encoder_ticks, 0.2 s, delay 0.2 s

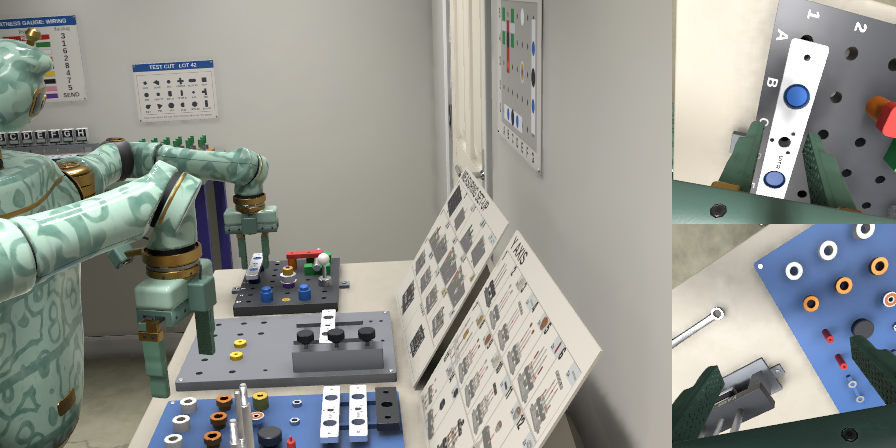R joints 124 53 -100 114 144 -114 107, 447 -238 167, -1 0 -100, 17 99 0, 110. L joints 98 101 -94 108 120 -102 -45, 342 549 36, 0 0 -100, 99 12 0, 35. Torso joints 271. Base. Camera 785 -1147 599, -15 95 -27, 99 14 -6
3457,2651,914,3341,3690,755,3268,110,3166,3198,984,3275,3415,887,1539,35,271,0,0,2048

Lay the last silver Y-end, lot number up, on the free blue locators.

3458,2651,914,3341,3690,755,3268,110,3168,3199,1010,3276,3441,850,1556,35,271,0,0,2048
